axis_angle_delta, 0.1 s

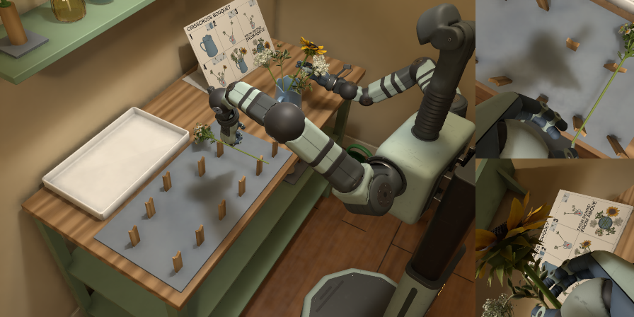R 629 -259 199, 51 74 43, 86 -47 -20, 20, tips 13 23 104, 20 56 105, 5 55 106, -9 34 55. L 523 189 228, 1 -82 -57, 1 -57 82, 20, tips 12 -23 104, 20 -55 106, 6 -56 105, -8 -34 55. Base. Camera -198 965 1184, 48 -51 -71, -73 -68 0

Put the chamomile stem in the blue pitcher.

right position: -0.1 -0.3 -0.2; gripper: 2.0; thumb: 0.0 0.1 0.0; index: 0.0 0.0 0.0; middle: 0.0 0.1 0.0; ring: 0.0 0.0 0.0
left position: 0.4 0.0 -0.4; rotation: 0.06 0.12 0.99 0.2; thumb: 0.0 0.0 0.0; index: 0.0 0.0 0.0; middle: 0.0 0.0 0.0; ring: 0.0 0.0 -0.1
base: 0.0 0.0 0.0
